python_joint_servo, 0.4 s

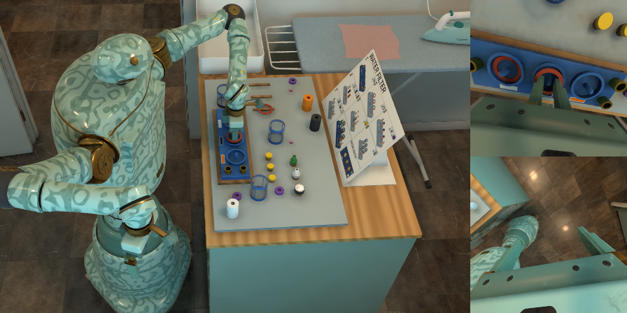R joints 27 129 -9 112 164 -109 46, 306 -456 1232, 1 0 -100, 0 -100 0, 110. L joints 108 56 -119 133 106 -85 121, 345 230 954, 0 1 -100, 34 -94 -1, 20. Torso joints 352. Base. Camera 673 -1069 2427, -15 62 -77, 96 27 3
right.servo_j([0.471, 2.251, -0.166, 1.946, 2.862, -1.902, 0.802])
right.gripper.move(0.110)
left.servo_j([1.890, 0.976, -2.085, 2.315, 1.856, -1.483, 2.111])
left.gripper.move(0.020)
torso.move(0.352)
base.move(0.000, 0.000, 0.000)

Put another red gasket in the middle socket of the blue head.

left.servo_j([1.878, 0.977, -2.087, 2.313, 1.841, -1.475, 2.110])
left.gripper.move(0.023)
